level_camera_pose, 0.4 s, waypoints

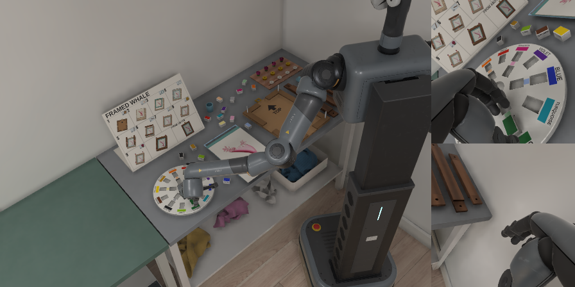R 626 1313 1423, -1 100 1, 28 -1 96, 96, tips 17 -13 122, 29 106 123, 6 107 125, -18 107 121. L -233 1408 1043, 1 100 0, 46 0 -89, 40, tips 17 -18 123, 26 -76 125, 6 -75 125, -13 -40 66. Base. Camera 2252, -7 72 69, 100 10 0
R656828606499600501528499596096t500500500i500500500m500500500r500500500 L442852511501600500546500411040t500500500i500500500m500500500r500500500 B500500500

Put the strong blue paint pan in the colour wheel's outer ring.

L460847525501600500580499440040r500500501
